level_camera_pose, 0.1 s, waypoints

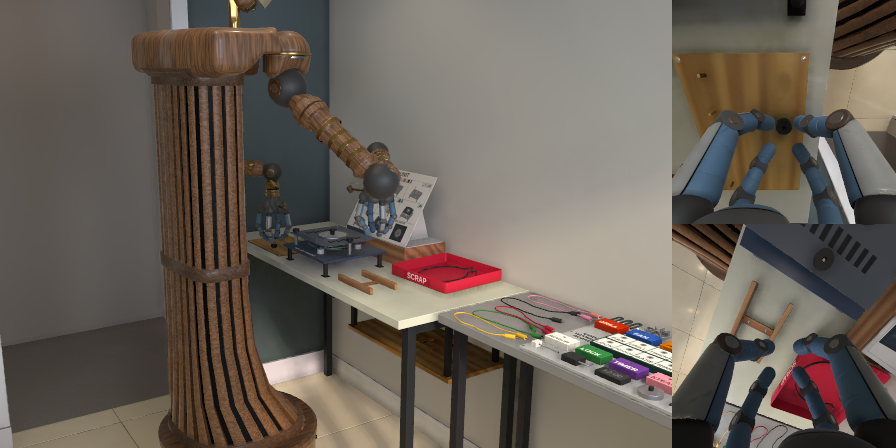R 148 601 2549, 0 100 0, 96 0 30, 43, tips 0 -32 179, 32 0 179, 0 31 179, -32 0 179. L -264 731 2978, 0 100 0, -23 0 -97, 43, tips 0 31 179, 31 0 178, 0 -31 178, -32 0 179. Base. Camera 789, 0 22 98, 100 0 0
R537650887500600500596500530043t500500500i500500500m500500500r500500500 L434683995500600500477500403043t500500500i500500500m500500500r500500500 B500500500

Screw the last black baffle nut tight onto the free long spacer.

R537650887500600500595500531043t500501500 L434684995500600500477500403043m500499500 B500499500
